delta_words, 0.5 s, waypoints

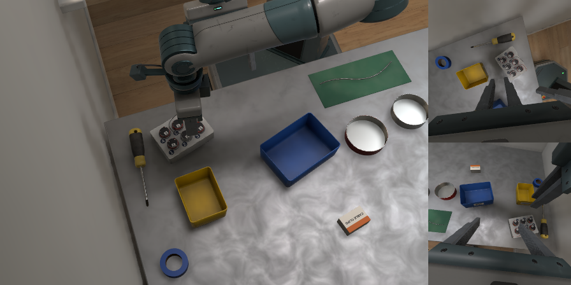R 8 935 659, 15 85 -51, -96 0 -28, 112. L -70 943 528, 0 100 1, -14 0 99, 27. Camera 1913, -2 89 45, 100 2 0

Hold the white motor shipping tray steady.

R right 13 down 59 away 1 tipnear 11 cw 36 L left 21 down 64 away 37 ccw 27
